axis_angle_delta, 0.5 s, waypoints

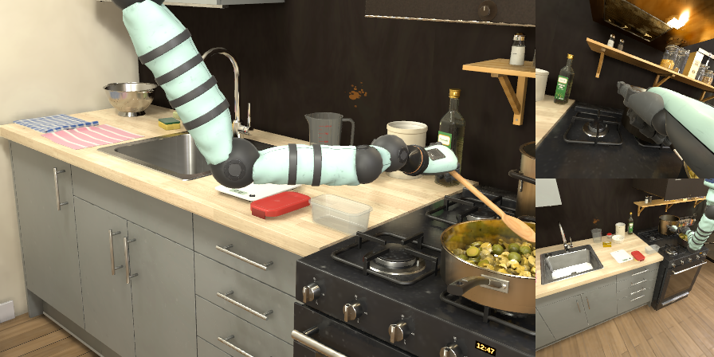R 656 45 1078, 42 45 -79, 87 6 49, 0, tips 65 95 79, 22 46 56, 5 45 54, -12 44 53, -28 44 53. Base. Camera -106 -1257 1530, 25 92 -30, 96 -27 0

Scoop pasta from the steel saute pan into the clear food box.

position: 0.0 0.0 0.0; rotation: -0.99 -0.11 0.00 0.1; thumb: 0.0 0.0 0.0; index: 0.0 0.2 -0.1; middle: 0.0 0.1 -0.1; ring: 0.0 0.1 -0.2; little: 0.0 0.0 -0.1
base: 0.0 0.0 0.0
